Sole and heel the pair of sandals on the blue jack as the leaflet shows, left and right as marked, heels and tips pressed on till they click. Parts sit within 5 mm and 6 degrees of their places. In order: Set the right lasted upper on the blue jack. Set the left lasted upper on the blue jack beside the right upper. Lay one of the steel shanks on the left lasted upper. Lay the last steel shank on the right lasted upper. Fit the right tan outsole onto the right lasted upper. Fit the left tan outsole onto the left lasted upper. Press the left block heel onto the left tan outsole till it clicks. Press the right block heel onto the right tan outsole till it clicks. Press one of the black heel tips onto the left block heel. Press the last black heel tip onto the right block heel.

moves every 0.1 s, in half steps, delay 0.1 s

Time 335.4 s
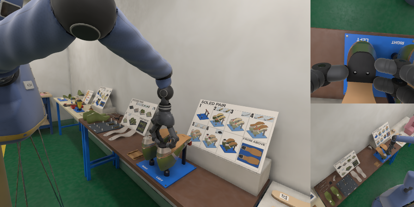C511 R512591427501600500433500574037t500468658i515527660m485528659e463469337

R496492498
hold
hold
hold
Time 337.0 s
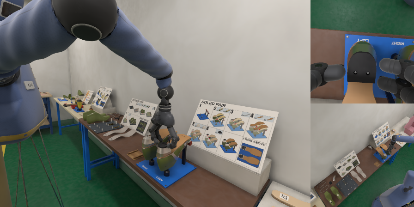C511 R512591427500600500433500574049t500463659i515535661m485534660e463469337

R496442500502500496500e489476489
R494438503503500490500e484474482
R494446501504500481500e481484472
R494460499503500475500e477492460
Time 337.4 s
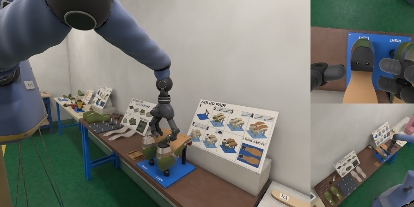C511 R512580427504600501433502574049t500463659i515535661m485535660e460464334

R494472501505500475500
R496476502505500477500
R496480500504500481500
R494482501503500488500
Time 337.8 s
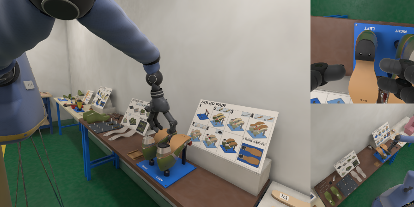C511 R512573427522597504434511575049t500463659i515535661m485535660e455462326

R496488500501500494500
hold
hold
hold
B499505501
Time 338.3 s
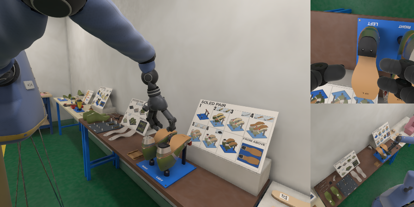C511 R512571427528596506435514575049t500463659i515535661m485535660e454462324

B498515503
B496525506
B495534508
B493543510
